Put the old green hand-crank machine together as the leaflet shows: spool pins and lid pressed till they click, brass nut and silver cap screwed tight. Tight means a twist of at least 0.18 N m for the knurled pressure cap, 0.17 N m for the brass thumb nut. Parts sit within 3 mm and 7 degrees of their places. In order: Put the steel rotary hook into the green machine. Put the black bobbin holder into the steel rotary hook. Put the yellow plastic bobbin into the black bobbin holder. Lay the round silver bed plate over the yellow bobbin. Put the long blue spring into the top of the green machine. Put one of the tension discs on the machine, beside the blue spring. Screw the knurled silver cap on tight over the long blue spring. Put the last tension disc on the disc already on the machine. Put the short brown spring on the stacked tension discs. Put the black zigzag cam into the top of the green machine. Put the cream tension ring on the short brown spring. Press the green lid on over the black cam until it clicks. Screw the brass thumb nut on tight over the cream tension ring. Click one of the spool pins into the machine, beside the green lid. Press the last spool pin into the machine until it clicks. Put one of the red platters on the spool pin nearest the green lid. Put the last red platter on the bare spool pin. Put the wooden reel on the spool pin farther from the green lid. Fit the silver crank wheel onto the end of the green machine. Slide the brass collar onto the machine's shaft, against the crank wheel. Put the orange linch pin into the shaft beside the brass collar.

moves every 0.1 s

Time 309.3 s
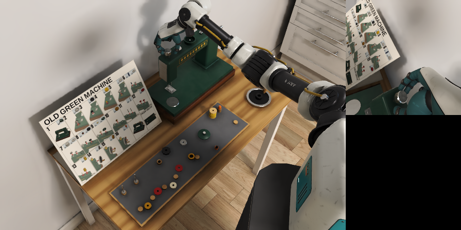C553 R495735506500600500400500509033t515523625i524570625m506571625r490540566l478539560e567697442

R500499497500476501500
R501499497501486500500
hold
R502498497
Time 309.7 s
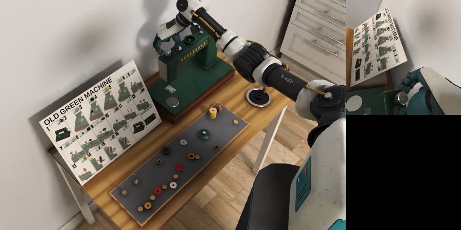C553 R494736506500600500400500491033t515523625i524570625m506571625r490540566l478539560e560690443

R502497497500500500500
hold
hold
hold
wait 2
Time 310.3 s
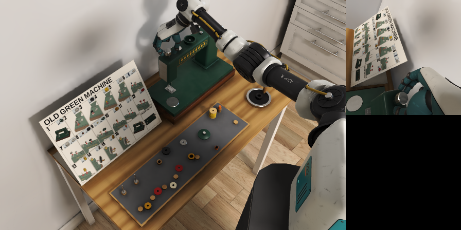C553 R494736506500600500400500491033t515523625i524570625m506571625r490540566l478539560e560690443

R503497497
hold
hold
hold
R501499498500501500500t500505500i500496500m500495500
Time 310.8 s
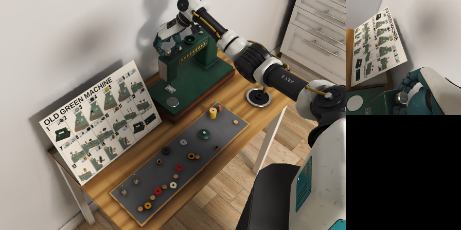C553 R495735506500600500400500491032t515523625i524570625m506571625r490540566l478539560e560690443

R500499498
Rt500505500i500496500m500495500
Rt500505500i500496500m500501500
Rt500505500i500496500
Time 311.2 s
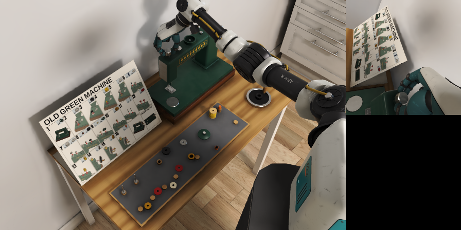C553 R494736506500600500400500492023t515528625i524565625m506567625r490540566l478539560e560690443

R502498498500502500500t500499500i500496500
R501498498500512500500t501504499i499499500m500497500
R501498498501522500500t501512496i499496498m500493498r500500498l500501498
R502498497501527500500t502520494i499493498m500491497r500500497l501500497
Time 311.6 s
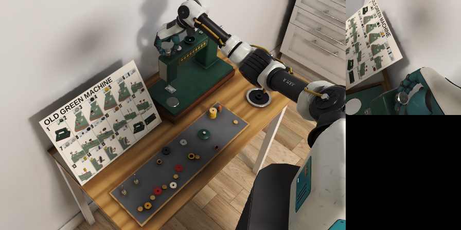C553 R495736506501600500401501512020t514530624i524564625m506566625r490540565l478539559e565696442

R501498498500531501500t503521493i499491497m500492497r500500497l501501497
R501498498500537501500t502513496i499493498m500494498r500500497l501501497
R500498498500542500500r500500497
R500498499500547500500r500500497l500500498
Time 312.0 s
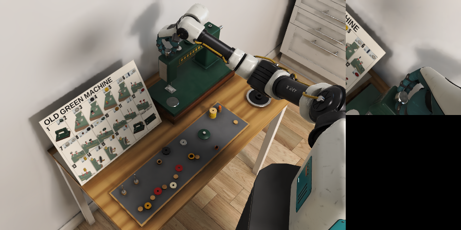C553 R494736506500600500420500560019t514531624i524564625m506566625r490540561l479540555e572705440

R500498499500551500500r500500497l500500498
R501498499500552500500t503513496m500493497l500500498
R501498500500553500500r500501497l500501498
R502498500500552499500t503514496i498492498l500501498
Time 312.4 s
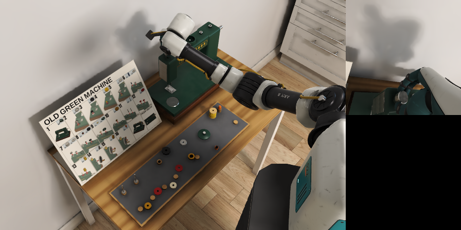C553 R494736506499600499471500596019t515531624i524564625m506566625r490541558l479541553e561710431

R502497499501551499500t502513496i498494498m500495498
R502497499501544499500r499501499l500501499
R502497499501536499500t501513496i499493498
R503497500500531500500r500502499
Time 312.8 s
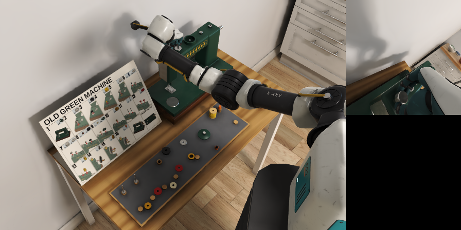C553 R494736506500600500537500593019t516531624i524564625m507565624r490542556l478542551e543701425

R503497499500524500500t501514496m499494498
R503497499501512500500t501516495i498492498
Rt501518495m499493498
Rt501519494i498491497
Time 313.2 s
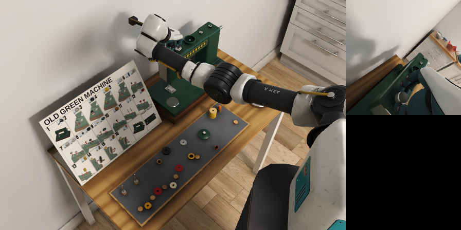C553 R494736506500600500551500586019t515530624i524564625m506565625r490543556l478542551e537693424

hold
Rt501515496i499493498m500495498
Rt500505499i500498500m500498500
R503497498500497500500t500499500i500501500m500501500
R503498499500487500500t500497500i500503500m500503500
R503498499500476500500t500495500i500505500m500505500
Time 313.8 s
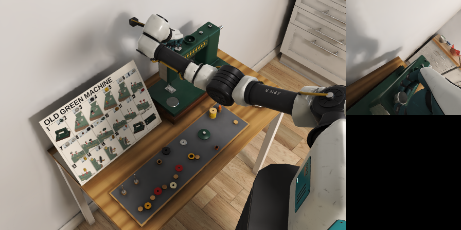C553 R494736506500600500546500589023t516528625i524565625m506566625r490543556l478542551e539696425

R503498498500470500500t499494500i500505500m500505500r500498504l501498502
R501498498500463500500l500499503
R500498498500456500500t500498500m501501500r500498507l500498505
R500498498500449500500r500500504
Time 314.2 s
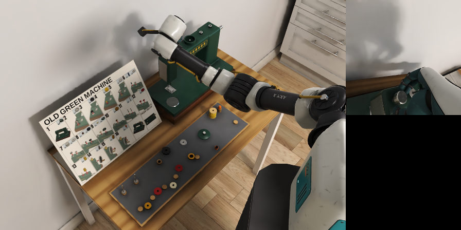C553 R495736506501600500489500599033t515522625i524570625m506571625r490541562l478540555e553708428

R501498498500448501500r500500504
R501498498500447501500t500501500l500500502
R500497498499448501500r500500502
R500497498499449501500r500500502l501500502
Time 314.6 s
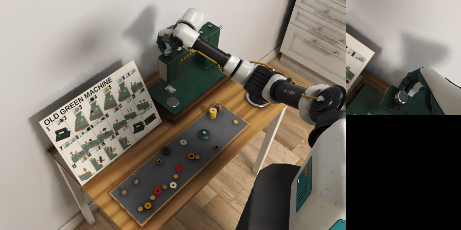C553 R495736506501600500426501567033t515523625i524570625m507571625r490541565l478540558e570708437

R500497499500453501500
R500497499500458501500r500499501
R500497499500464501500l500500501
R501497499500470501500
